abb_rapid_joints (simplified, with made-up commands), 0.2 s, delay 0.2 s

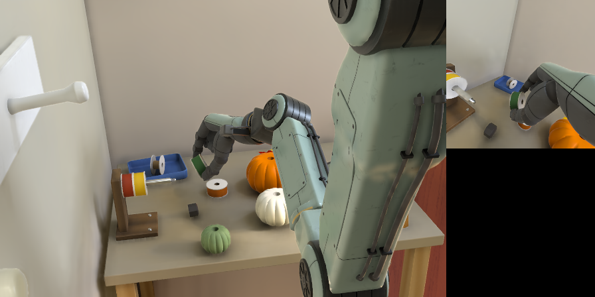R joints 27 11 102 35 -63 -12, 673 -132 96, 36 32 -87, 93 -20 31, 27, tips 20 25 149, 19 86 150, 8 54 76, -13 52 68. Torso joints 531. Camera -188 354 613, 76 -48 -44, -55 -83 -5
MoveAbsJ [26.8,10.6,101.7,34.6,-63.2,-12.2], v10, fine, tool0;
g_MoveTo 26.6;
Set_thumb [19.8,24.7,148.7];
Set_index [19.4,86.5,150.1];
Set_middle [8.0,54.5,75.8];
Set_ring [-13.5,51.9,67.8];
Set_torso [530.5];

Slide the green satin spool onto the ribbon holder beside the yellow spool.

MoveAbsJ [28.6,3.0,106.6,44.8,-59.7,-4.3], v300, fine, tool0;
g_MoveTo 11.3;
Set_thumb [20.6,39.4,146.0];
Set_index [21.4,71.6,147.2];
Set_middle [8.0,54.1,76.0];
Set_ring [-13.4,52.0,67.9];
